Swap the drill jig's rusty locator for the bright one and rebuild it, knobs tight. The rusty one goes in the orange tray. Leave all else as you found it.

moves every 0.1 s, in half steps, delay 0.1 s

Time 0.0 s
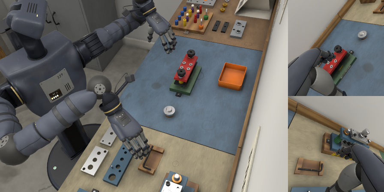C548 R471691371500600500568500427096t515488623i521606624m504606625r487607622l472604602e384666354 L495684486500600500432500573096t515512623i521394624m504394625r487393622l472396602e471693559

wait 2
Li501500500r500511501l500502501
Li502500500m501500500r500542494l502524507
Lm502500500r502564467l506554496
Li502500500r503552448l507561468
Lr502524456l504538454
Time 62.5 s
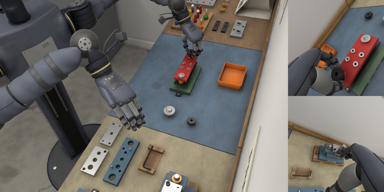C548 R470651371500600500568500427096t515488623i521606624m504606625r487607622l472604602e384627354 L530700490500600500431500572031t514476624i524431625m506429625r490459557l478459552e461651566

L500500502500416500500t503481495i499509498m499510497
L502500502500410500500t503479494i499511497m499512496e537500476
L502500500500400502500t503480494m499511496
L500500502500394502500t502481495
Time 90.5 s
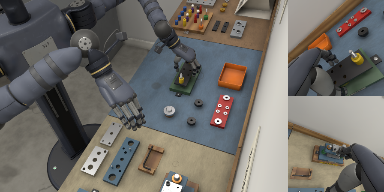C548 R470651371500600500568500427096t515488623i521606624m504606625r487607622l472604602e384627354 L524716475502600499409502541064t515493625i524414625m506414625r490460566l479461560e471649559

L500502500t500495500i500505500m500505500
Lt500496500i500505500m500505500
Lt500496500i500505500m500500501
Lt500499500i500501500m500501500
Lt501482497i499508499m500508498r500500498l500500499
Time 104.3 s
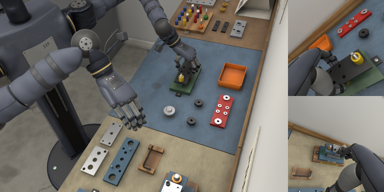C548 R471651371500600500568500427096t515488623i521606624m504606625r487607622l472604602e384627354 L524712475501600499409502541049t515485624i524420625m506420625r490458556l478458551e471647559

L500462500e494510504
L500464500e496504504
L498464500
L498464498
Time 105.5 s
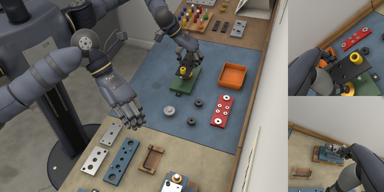C548 R471651371500600500568500427096t515488623i521606624m504606625r487607622l472604602e384627354 L525696460501600499409502541049t515485624i523420625m506420625r490458556l478458551e483646547

L505528404
L505534408
L504540410e547502410
L504544414500498500500e538502412
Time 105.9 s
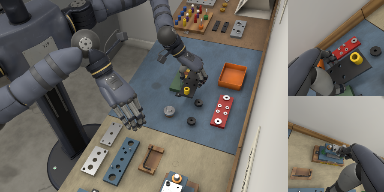C548 R471651371500600500568500427096t515488623i521606624m504606625r487607622l472604602e384627354 L526703442501600500409501541049t515485624i523420625m506420625r490458556l478458551e493646533

L504548422e528508415
L503550444e517518439
L502546466e510514458
L501534488
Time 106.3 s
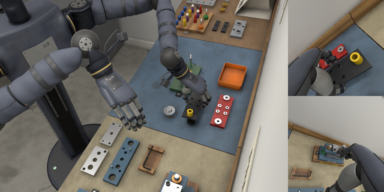C548 R471651371500600500568500427096t515488623i521606624m504606625r487607622l472604602e384627354 L528716424501600500409501541049t515485624i523420625m506420625r490458556l478458551e500649512

L498522498t503466490i499517497m499518495r500499500
L498510502t501488499i500506500m500506499
L498502502t500501500i500499500m500499500r500501500
Lt500502500i500498500m500498500r500501500
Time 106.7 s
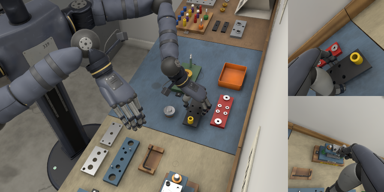C548 R471651371500600500568500427096t515488623i521606624m504606625r487607622l472604602e384627354 L528721423501600500409501541051t515486625i524420625m506420626r490457556l478458551e500650511

Lt500502500i500497500m500497500
Lt500503500i500496500m500496500
Lt500510499i500491500m500491500r500500503l500502504
Lt500507500i500494500m500494500r500501504l500501503
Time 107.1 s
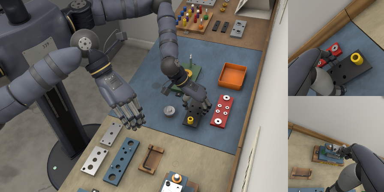C548 R470651371500600500568500427096t515488623i521606624m504606625r487607622l472604602e384627354 L528721423501600500409501541059t515490625i524416625m506416626r490458556l478458551e500650512

Lt500503500i500499500m500498500r500501507l501502506
Lm500502500l501500503
L498502500t500498500r500501504l500500503
Lr500500502l500500502
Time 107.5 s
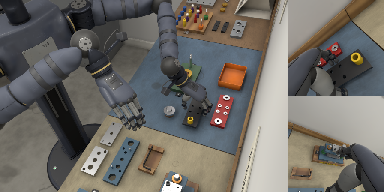C548 R470651371500600500568500427096t515488623i521606624m504606625r487607622l472604602e384627354 L528721423501600500409501541068t515495624i524412625m506412626r490459563l479460556e500650512

Lr500500502
hold
Ll500500501
L500490502t500497500i500501500m500502499l501501501
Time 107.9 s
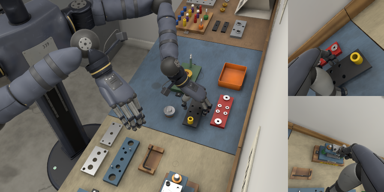C548 R470651371500600500568500427096t515488623i521606624m504606625r487607622l472604602e384627354 L528721423501600500409501541066t515494624i524413625m506413626r490460565l478460558e500650511

L500472506t500492500i500504500m500504499r500500499l501500500
L499452520t500499500i500501500m500501500r500500501l501500501
L496438542m500499500l500500501
L495434562r500500501
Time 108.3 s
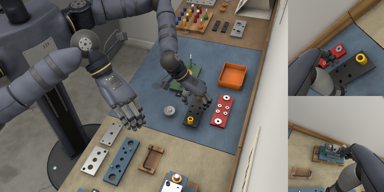C548 R471651371500600500568500427096t515488623i521606624m504606625r487607622l472604602e384627354 L527714426501600500409501541059t515490624i524415625m506415625r490460566l479461559e499648515

L494438576t500502500i500499500
L492446584
L492454590500500500500
L493464594
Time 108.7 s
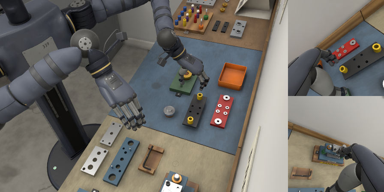C548 R471651371500600500568500427096t515488623i521606624m504606625r487607622l472604602e384627354 L526699446502600499409502541063t515492624i524414625m506414625r490460566l479461560e490646537

L493478598
L493496592500502500500
L494518582
L495542568
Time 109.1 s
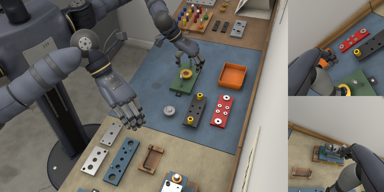C548 R470651371500600500568500427096t515488623i521606624m504606625r487607622l472604602e384627354 L524698464502600499409503541063t515492624i524414625m506414625r490460566l479461560e480647551

L495564552
Re500498500 L498572534e479506517
L499566516e496506504
L500550504t500495500i500505500m500505500
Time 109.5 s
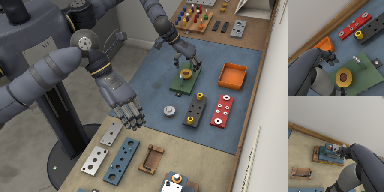C548 R470651371500600500568500427096t515488623i521606624m504606625r487607622l472604602e384627354 L524711474502600499409502541063t515492624i524414625m506414625r490460566l479461560e471648559

L498536502
L500520500t500495500i500505500m500505500
Lt500496500i500505500m500505500
Lt500496500i500505500m500505500
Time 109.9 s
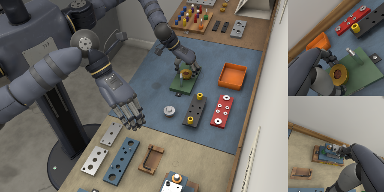C548 R470651371500600500568500427096t515488623i521606624m504606625r487607622l472604602e384627354 L524718475502600499409502541054t515488624i524419626m506419625r490460566l479461560e472648558

Lt500501500i500505500m500501500
Lt500494500i500502500m500502500r500500499
Lt501483498i499507499m500507499r500500497l500500498
Lt502472494i499512498m500512497l501500497
Lt502471493i499514497m500513496r500500497
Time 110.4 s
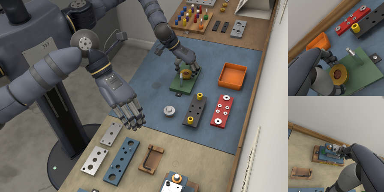C548 R470651371500600500568500427096t515488623i521606624m504606625r487607622l472604602e384627354 L524718475502600499409502541049t515486625i524422626m506421625r490460565l479461559e472648558

Lt502470493i498516497m500516496r500500497l501499497
Lr500500497
Lr500500497l500500498
L500496498r500500497l500500498
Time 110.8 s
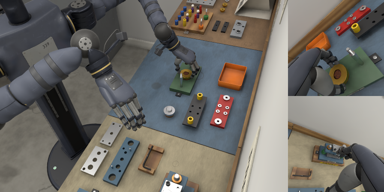C548 R471651371500600500568500427096t515488623i521606624m504606625r487607622l472604602e384627354 L524718475502600499409502541048t515485624i524422625m506422625r490460561l479460555e472648558

hold
Lr500499497l500499498
hold
hold
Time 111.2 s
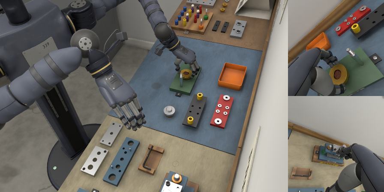C548 R471651371500600500568500427096t515488623i521606624m504606625r487607622l472604602e384627354 L524718475502600499409502541048t515485625i524423625m506422625r490459558l479460553e473648558

L500478500r500499499l500499498
L498462502
L490464509
L477476523r499499499
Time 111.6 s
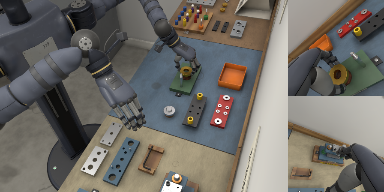C548 R471651371500600500568500427096t515488623i521606624m504606625r487607622l472604602e384627354 L523712475502600499409502541048t515485625i524423625m506422625r490458557l478459551e470648560

L458494544e444504539
L441512561e421504552
L432526571e407502551
L432536571
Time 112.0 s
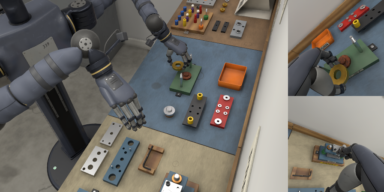C548 R471651371500600500568500427096t515488623i521606624m504606625r487607622l472604602e384627354 L511714488502600499409502541048t515485625i524423625m506422625r490458556l478458551e454648570

L443540559
L456540544
L475534525
L490526509t501477495i499511498m500511497
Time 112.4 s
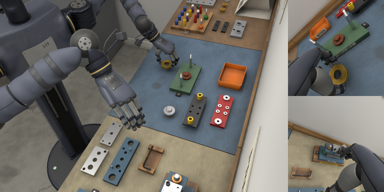C548 R470651371500600500568500427096t515488623i521606624m504606625r487607622l472604602e384627354 L502722497502600499409502541048t515485625i524423625m506422625r490458556l478458551e443647574

L498516502t500492499i500504499m500504499
Lt500501500i500499500m500499500
L500500500t500502500i500498500m500498500
Lt500503500i500497500m500497500
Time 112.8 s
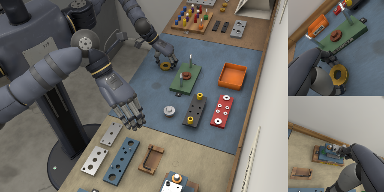C548 R471651371500600500568500427096t515488623i521606624m504606625r487607622l472604602e384627354 L501725498502600499409502542051t515487625i524422625m506421625r490458556l478458551e442648575

Lt500503500i500496500m500496500
Lt500507500i500493500m500493500r500500503l500501504
Lt500505500m500495500r500501504l500501503
Lt500503500r500502507l501502506
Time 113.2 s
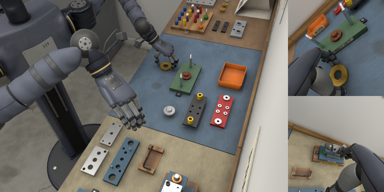C548 R470651371500600500568500427096t515488623i521606624m504606625r487607622l472604602e384627354 L501725498502600499409502541064t515493625i524415625m506414625r490458559l478459553e442647575

Lr500501504l500500503
Lr500499504l500500503
Lt500499500r500500502l500500502
L500502500r500500502
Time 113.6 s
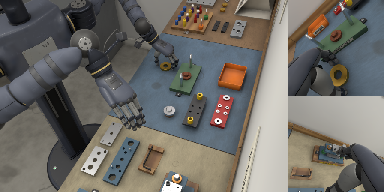C548 R470651371500600500568500427096t515488623i521606624m504606625r487607622l472604602e384627354 L501725498502600499409502541065t515494625i524414625m506413625r490459564l478460557e442647575

hold
Lr500501501l501500501
L500490498i499501500m500501500r500501501l501501501
L502474496t501492500i499505500m500504500r500501500
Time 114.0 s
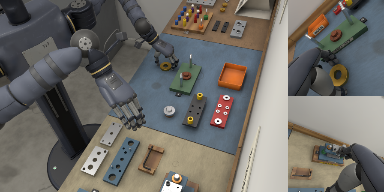C548 R470651371500600500568500427096t515488623i521606624m504606625r487607622l472604602e384627354 L501725498502600499409502541064t515493625i524414625m506414625r490459565l478460559e442648575

L515460485t500497500i500504500m500503500r500500501e512494497
L534450464t500493500i500504500m500504500r501500500e541502488
L553450445t500501500i501500500m500501500r500500501e569508475
L563460433t500501500i500499500e588510462
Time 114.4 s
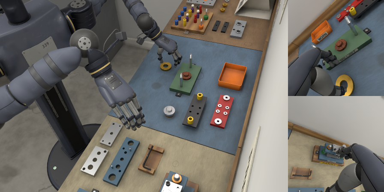C548 R470651371500600500568500427096t515488623i521606624m504606625r487607622l472604602e384627354 L507716492502600499409502541054t515487625i524418625m506417625r490460566l479461559e446647573

L566476429i500499500
L561494433
L547516448
L530534467
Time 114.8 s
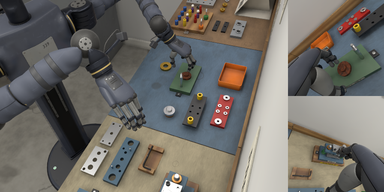C548 R471651371500600500568500427096t515488623i521606624m504606625r487607622l472604602e384627354 L520712478501600499409502542057t515489625i524417625m506417625r490460566l479461559e466648563

L515540485
L506534496
L500520500t500495500i500505500m500505500
L498508500
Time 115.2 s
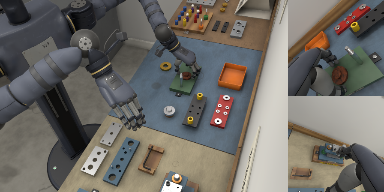C548 R471651371500600500568500427096t515488623i521606624m504606625r487607622l472604602e384627354 L524720475502600499409502541055t515488625i524418625m506418625r490460566l479461559e473647558

Li500505500m500505500
L500504500t500496500i500505500m500505500
Lt500496500i500505500m500505500
Lt500495500i500505500m500500499
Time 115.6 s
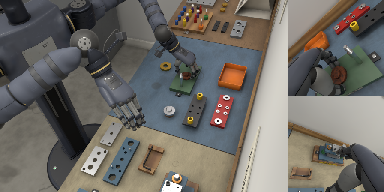C548 R470651371500600500568500427096t515488623i521606624m504606625r487607622l472604602e384627354 L523720475502600499409502541047t515486625i524424625m506424626r490460566l479461559e473647557

Li500499500m500499500
Lt500495500i500499500
Lt501494500
hold
Lt501494500
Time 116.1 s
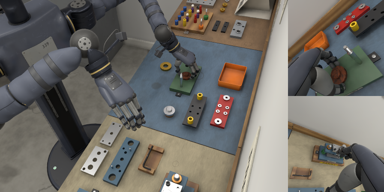C548 R470651371500600500568500427096t515488623i521606624m504606625r487607622l472604602e384627354 L523720475502600499409502541045t515483625i524424625m506423626r490460566l479461559e473647557

Lt500498500i500501500m500501500
Lt501487498i499506499m500506498r500500498l500499499
L502492500t502477495i499512498m500511497r500500497l501500498
L500472500t503469491i498515497m500514496l501500497
L506454500500496498500t502472492r500500497l501500497
L514452499500492500500t502470491i498515497m499515496r500500497
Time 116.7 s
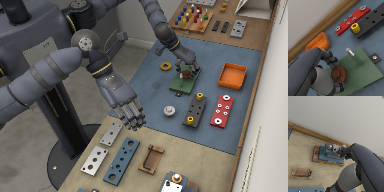C548 R471651371500600500568500427096t515488623i521606624m504606625r487607622l472604602e384627354 L524715475502600499408502540040t515480624i524425625m506424625r490460563l479461556e472647558

L530460497500482500500t502475493i499514497m499513496r500500497l500500498
L552468495500470500500t502478495i499512498m500512497r500500497l500500498
L566476493500464500500t502475493i499514497m500513496l500499498
L569482491500464500500t502472492i498515497m500514496r500499497l500499498
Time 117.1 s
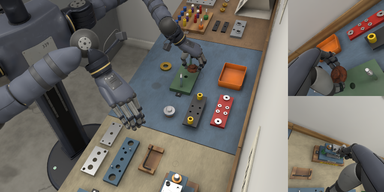C548 R470651371500600500568500427096t515488623i521606624m504606625r487607622l472604602e384627354 L532709474501600500403502525040t515480625i524425625m506424625r490460560l479461554e476647555

L568486493500462498500t503471492i498516497m500515496l500499498
L566488493500462498500r500499498
L566490493500462498500r500499498l500499499
L566494493500462500500
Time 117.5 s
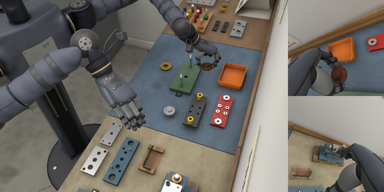C548 R470651371500600500568500427096t515488623i521606624m504606625r487607622l472604602e384627354 L548706473502600500400502496040t515480625i524426626m507424625r490459557l478460552e485647545

L566496493500462500500e537492440
Re500496500 L566498493500462498500r499498499l500499499e535490434
L568502493502462498500
L568506493502462498500
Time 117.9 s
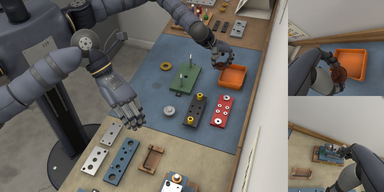C548 R471651371500600500568500427096t515488623i521606624m504606625r487607622l472604602e384626354 L563706471502600500406502467040t515480625i524426626m507424625r490458556l478458551e493645532

L558512495500468500500
L544520496500476500500
L526518499500484498500
hold
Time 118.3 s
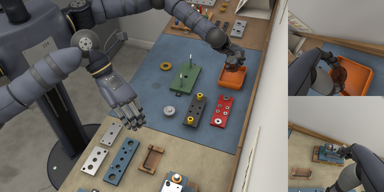C548 R471651371500600500568500427096t515488623i521606624m504606625r487607622l472604602e384626354 L575710470501600501415501447040t515480625i524426626m507424625r490457556l478458551e499646517

L500498500
hold
hold
L500514500
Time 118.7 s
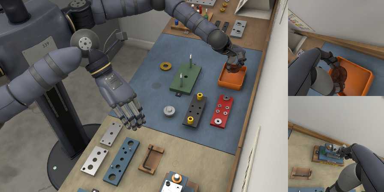C548 R470651371500600500568500427096t515488623i521606624m504606625r487607622l472604602e384626354 L575710470502600501416502446040t515480625i524426626m507424625r490457556l478458551e499647515

L500530500
L498536500
L498532500
L498526500
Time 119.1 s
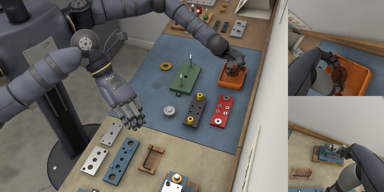C548 R471651371500600500568500427096t515488623i521606624m504606625r487607622l472604602e384626354 L576718470502600501416502446040t515480625i524426626m507424625r490457556l478458551e499650514

L500520500t502478495i499512498m499511497
L500512500t501492499i500504499m500504499
Lt500501500i500499500m500499500
Lt500502500i500498500m500498500
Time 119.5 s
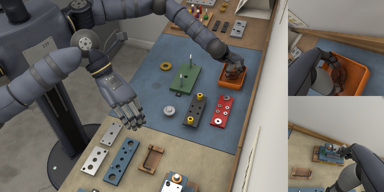C548 R471651371500600500568500427096t515488623i521606624m504606625r487607622l472604602e384626354 L576721470502600501416502446042t515482625i524425626m507424626r490457556l478458551e500651513

Lt500503500i499497500m500497500
Lt500503500i500496500m500496500
Lt500506500i500495500m500495500r500502504l501502503
Lt500504500i500497500m500498500r500501504l500501503
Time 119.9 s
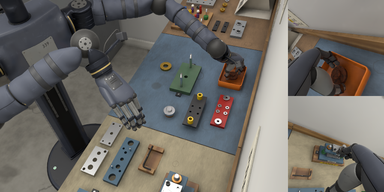C548 R470651371500600500568500427096t515488623i521606624m504606625r487607622l472604602e384626354 L576721470502600501416502446051t514486625i524420626m507419626r490458556l478458551e500651513

L498498500t500503500i500497500m500498500r500502507l501502506
L496484498t501502500l500501504
L492466496500502500500r500500504e497482512
L473458485500510500500r500500502l500500502e495476524
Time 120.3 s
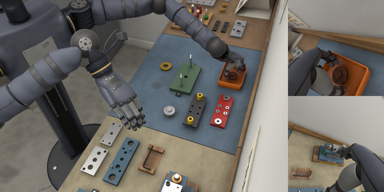C548 R471651371500600500568500427096t515488623i521606624m504606625r487607622l472604602e384626354 L575717470502600501416502446056t515489625i524418626m507418626r490459563l478460557e499649514

L451460472500518500500r500500502
L434466461500526500500l501500502
L422472452500530500500r500500502
L416482450500532502500
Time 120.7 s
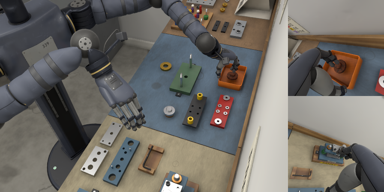C548 R470651371500600500568500427096t515488623i521606624m504606625r487607622l472604602e384626354 L561710461503600501407503463057t515489625i524418626m507417626r490459565l478460559e497646521

L414488450500534502500
Re500502500 L416492450500534500500e495492512
L414494450500532500500
L415498448500532502500
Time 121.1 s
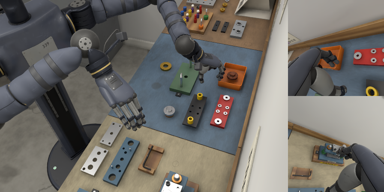C548 R470651371500600500568500427096t515488623i521606624m504606625r487607622l472604602e384626354 L542708450503600500401503487057t515489625i524418626m507417626r490459566l479460559e496645524

L414502450500532502500
L414502450500534502500
L416504448500534500500
Re500500500 L416508448500532500500e509496474
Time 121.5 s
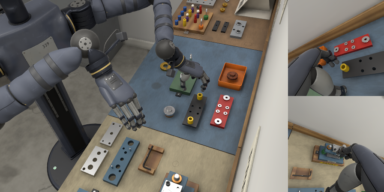C548 R470651371500600500568500427096t515488623i521606624m504606625r487607622l472604602e384626354 L523708439503600500401503513057t515489625i524418626m507417626r490459566l479460559e497646522

L416510450500532502500
L420514452500532502500
L426520456500528502500
L446522467500520500500
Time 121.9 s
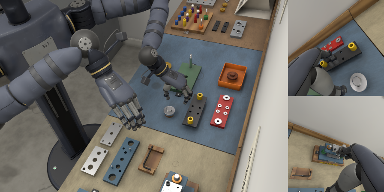C548 R470651371500600500568500427096t515488623i521606624m504606625r487607622l472604602e384626354 L508711429502600500406502533057t515489625i524418626m507417626r490459566l479460559e499646517

L467520480500514500500
L484514491
hold
hold
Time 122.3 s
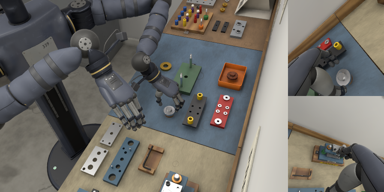C548 R470651371500600500568500427096t515488623i521606624m504606625r487607622l472604602e384626354 L501714425502600499409502541057t515489625i524418626m507417626r490459566l479460559e500648512

hold
L500518502
L500534502t500496500i500504500m500505500e500508494
L500534502i500505500e500508492
L500526502t500496500i500505500m500505500e500508494
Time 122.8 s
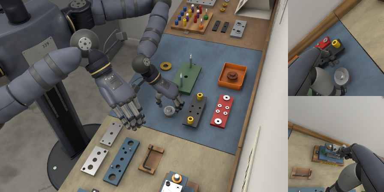C548 R470651371500600500568500427096t515488623i521606624m504606625r487607622l472604602e384626354 L501719426502600499409502541053t515488625i524419626m507420626r490459566l479460559e500649511

L498516502t500496500i500505500m500505500
Lt500496500i500506500m500506500
Lt500496500i500506500m500501500
L500500500t500500499i499501500m500501500
